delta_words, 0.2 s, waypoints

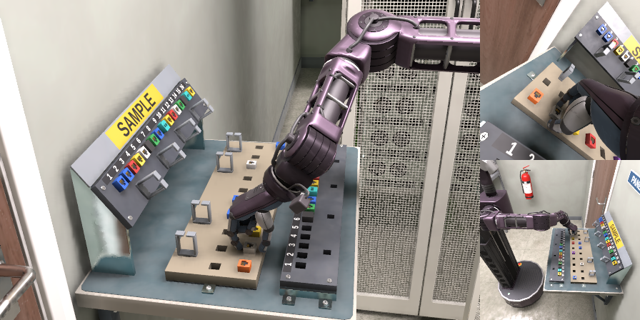R -8 566 749, 0 100 0, -98 0 20, 16, tips 13 19 105, 13 59 106, 5 36 62, -8 34 55, -18 33 50. Base. Camera 597, -2 47 88, 100 5 0

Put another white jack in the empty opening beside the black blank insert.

R right 0 tipaway 0 close 9t500506500i500495500m500500500r500500500l500500500 B500500500
